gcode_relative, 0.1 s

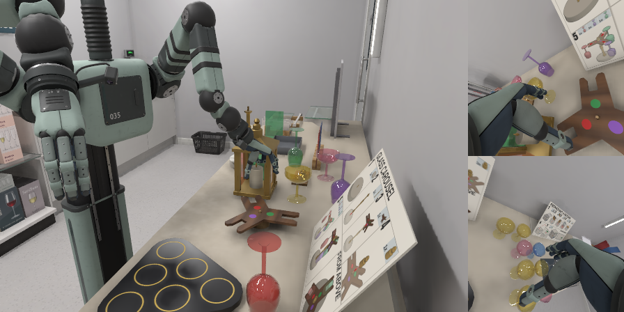R 487 -365 349, 0 0 -100, 87 -50 0, 81, tips 13 -10 103, 18 89 104, 3 90 105, -11 90 102. L 472 199 147, 1 0 -100, -56 -83 -1, 81, tips 13 11 103, 20 -89 104, 5 -90 106, -8 -34 55. Base. Camera 881 -578 513, -52 79 -33, 84 54 -1

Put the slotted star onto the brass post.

T2 G91 G1 X-0.7 Y-5.3 Z-16.6 A0.1 B0.3 C-2.4 S80.6
